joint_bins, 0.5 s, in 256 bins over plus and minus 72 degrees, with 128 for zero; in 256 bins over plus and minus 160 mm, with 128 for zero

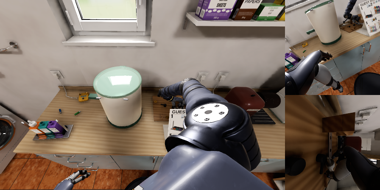R joints 48 54 -104 42 70 -80 91, 273 -645 33, -66 12 -74, -18 -98 0, 28, tips 15 17 124, 15 76 125, 7 43 74, -10 40 66, -21 39 59. L joints -21 14 0 126 53 -79 -33, 303 120 147, -18 -29 -94, -66 74 -10, 96, tips 15 12 123, 21 -106 124, 4 -106 125, -13 -107 122, -28 -104 102. Torso joints 926. Base. Head -44 47. Camera 108 -56 777, 49 -47 -73, -69 -72 0

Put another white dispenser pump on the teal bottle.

128 128 128 128 128 128 128 49 128 135 128 127 121 129 128 128 128 128 128 128 128 128 128 128 128 128 128 128 128 128 255 128 128 128 128 128 128 128 128 128 128 128 128 128 128 128 128 128 128 128 128 128
